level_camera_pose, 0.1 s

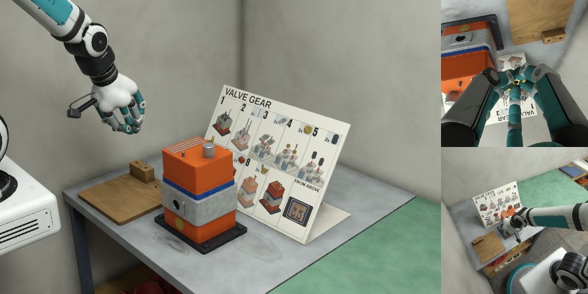R -216 491 1180, 23 91 35, 28 -41 87, 9, tips 0 -8 146, 11 -4 145, 9 12 147, -8 13 147, -10 -3 148. Base. Camera 755, -1 42 91, 100 1 0
R446623545523591535528459587009t500500500i500500500m500500500r500500500l500500500 B500500500

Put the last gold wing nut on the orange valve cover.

R456622541530588536498463593000t500508495i490504494m491490493r507488492l515505491
